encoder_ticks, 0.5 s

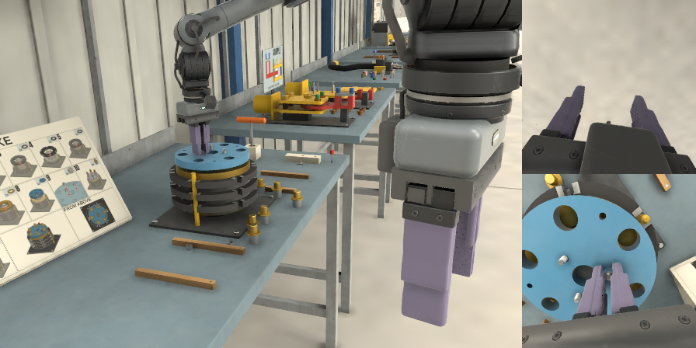R joints 103 130 -121 97 -70 -11 159, 74 -666 185, 0 0 -100, 98 -21 0, 12. L joints 103 13 -118 68 -71 21 60, 600 129 332, 0 0 -100, -100 -9 0, 64. Torso joints 608. Base. Camera 927 234 523, -73 -60 -32, -63 78 -3
3218,3532,671,3151,1252,1927,3861,12,3215,2197,701,2816,1244,2285,2731,64,608,0,0,2048

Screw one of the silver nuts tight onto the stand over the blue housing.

3169,3512,673,3159,1288,1954,3631,22,3216,2197,701,2816,1243,2286,2731,64,607,0,0,2048
